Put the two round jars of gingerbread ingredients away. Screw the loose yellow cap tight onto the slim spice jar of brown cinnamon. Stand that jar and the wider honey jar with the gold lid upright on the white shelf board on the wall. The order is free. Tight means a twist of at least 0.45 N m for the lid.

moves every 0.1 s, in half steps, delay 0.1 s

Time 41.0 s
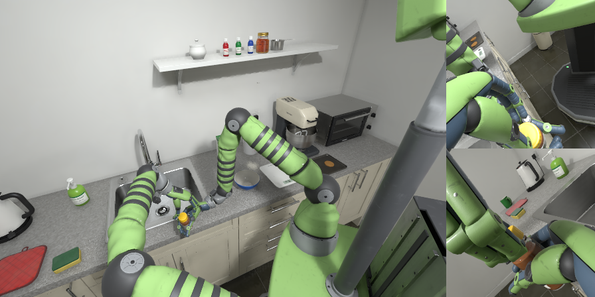C532 R451692387471537412405502532008t514536648i522563643m505553643e511582428 L447674396492600496404491474052t515493646i523426644m507426644e445609303

Lt500496500i500505500m500505500
Lt500495500i500505500m500505500
Lt500495500i500505500m500505500
Lt500495500i500506500m500505500
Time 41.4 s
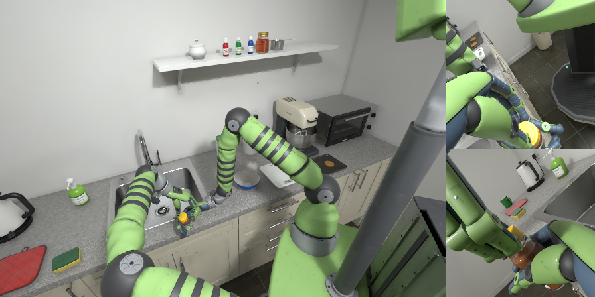C532 R450692387471537412405502532008t514536648i522563643m505553643e511582428 L447674395492600496404491474039t515487646i523433644m507432644e445609303

Lt500499500i500501499m499500500
Lt501485501i499509497m499504498
Lt501469500i498518493m499509496
Lt502457497i497524491m500513495
Ri499482496m500496499 L502500498t502466499i498520493m500511496
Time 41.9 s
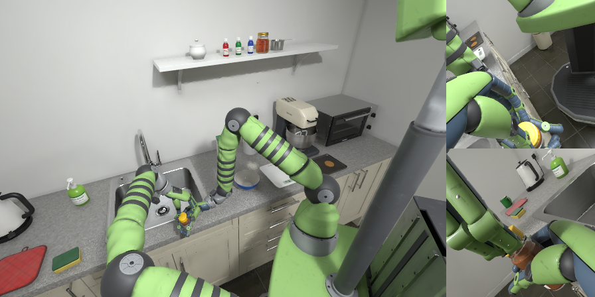C532 R451692388471537412405502532008t514536648i522563643m505552643e511582428 L447674395492600496404491474033t514483647i523435643m505434643e445609303

Lt502468499i498518493
Lt503464498i497520492m500512495
Lt503459497i497522491m500513495
hold
Lt503460496
hold
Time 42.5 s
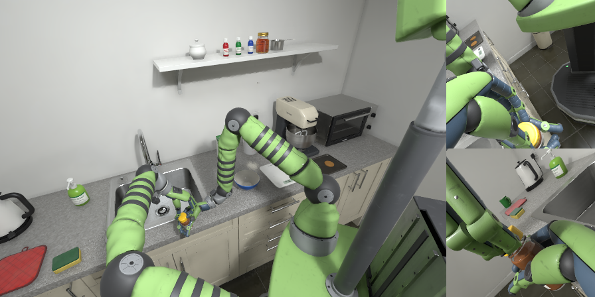C532 R451692388471537412405503532008t515535648i523563643m506553643e511582428 L447673395491600496404491473032t514482648i523436643m505434644e445609302

hold
L502500500500504500500
L502500500500526500500
L502500500500552500500
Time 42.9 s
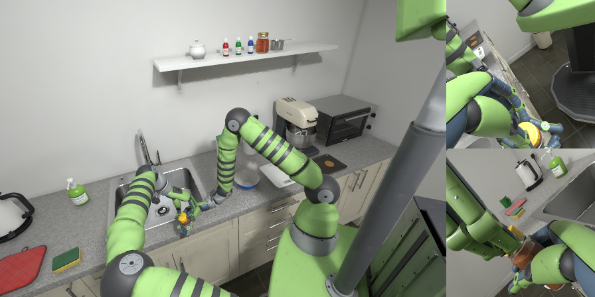C532 R451692388471537412405503532008t515535648i523563643m506553643e511582428 L447673395491600496404491474032t514482647i523436643m506434644e445609302

L502502500502574498500
L502502500500580498500
L502502500500560498500
Lt497460497i497523491m501511496
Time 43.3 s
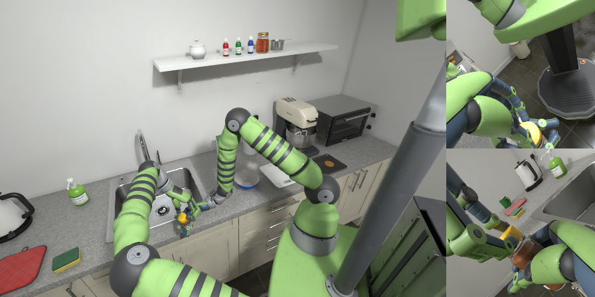C532 R450692388471537412405503533007t516535648i523563643m505552643e511582428 L446673395490600500401491504031t519482647i523435643m505435643e447611309

hold
Lt492460496m501510496
hold
L504500497500506500500t491460496
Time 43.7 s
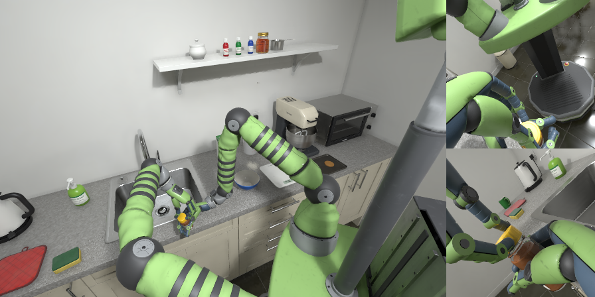C532 R450692388470537412406503533007t516535648i523563643m505552643e511582428 L446673396491600501402491517031t521482647i522435644m505436643e448612312

hold
R502496498 Lt490461496
L502502498
Re495500493 L502500498500498500500t495480500i499512496m501505498e496512501
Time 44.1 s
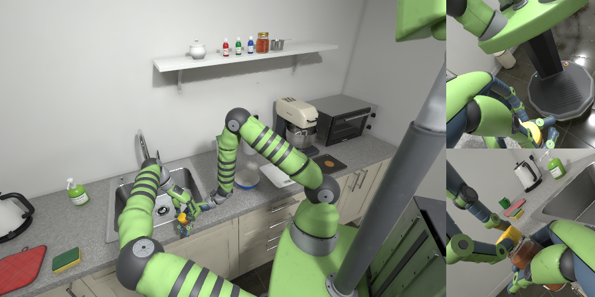C532 R450692388470536412406503533007t516535648i523563643m505552643e511582428 L446673396490600501402490518031t520482647i522435644m505436643e448611312

R502498498500498502500t502529493i498482495m500498499 L502498498500484500500t501500500i500501500m500501500
L502496498502478500500t501501500i500499500m500499500
L502494498t500502500i500499500m500498500
Lt499502500i500499500m500498500
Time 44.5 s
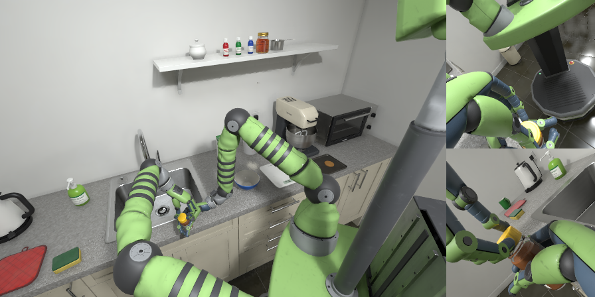C532 R450692387470536412406502533008t514535648i523562642m505553643e510582427 L446673395490600500401490509035t522483647i522432644m505435643e447612310

R502498500502500500500 L502494500500498500500t499503500i500499499m500497500
L502488500t497509499i500493499m500492500
L502478498t496510499i501490499m500491500
R501496506500502502500 L501458496t496508499i501493500
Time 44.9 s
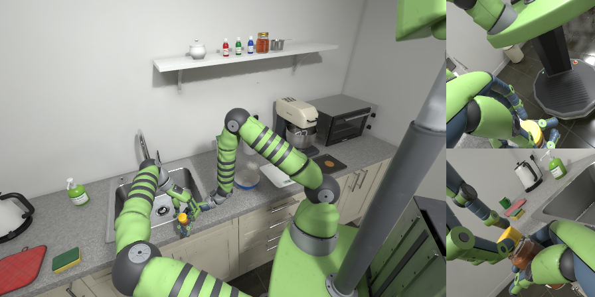C532 R450692387470537412406502533008t513535648i523562642m506553643e511582427 L446672396490600500401490507047t519489646i522427644m505428643e447611310

R497492521500504502500 L501436494500498500500t497504499i501499500m501497500
R491486546500510500500 L500422476500492500500
R485476577500514500500 L498420446500482500500
R481468602500520500500 L493428410500470500500t499501500
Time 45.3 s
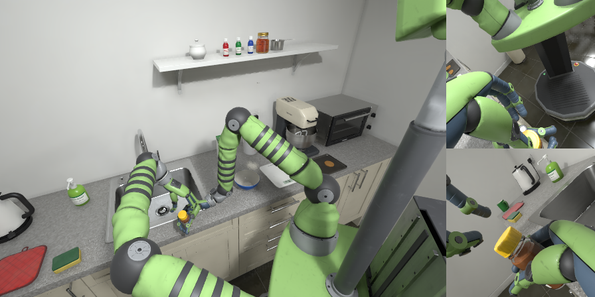C532 R449691392467536413407502536008t513535648i523562642m506553643e511582428 L446663394490600500401490505055t516494646i523423644m506424643e448607309

R477460619500524500500e536478527 L491444384500462500500e489450362
R476448623500530500500 L491456370500456500500e497450345
R477434619500536500500 L490464364500454500500e506454339
R482416610502542500500 L489466362500454498500
